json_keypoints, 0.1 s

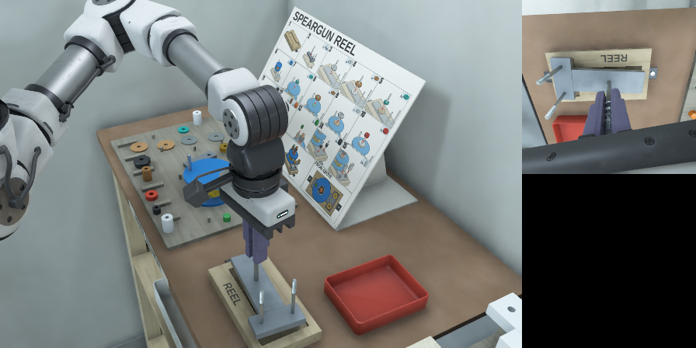R 537 -195 963, 0 0 -100, 2 100 0, 7. Base. Camera 191 -638 1503, 51 64 -58, 78 -62 0
{"arm": {"points": [536.8, -194.6, 1083.4, 536.4, -208.6, 963.5, 536.8, -181.4, 963.4]}, "base": [0.0, 0.0, 0.000]}

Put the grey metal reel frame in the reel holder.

{"arm": {"points": [535.2, -194.8, 1075.4, 537.0, -205.0, 955.5, 535.9, -185.0, 955.4]}}
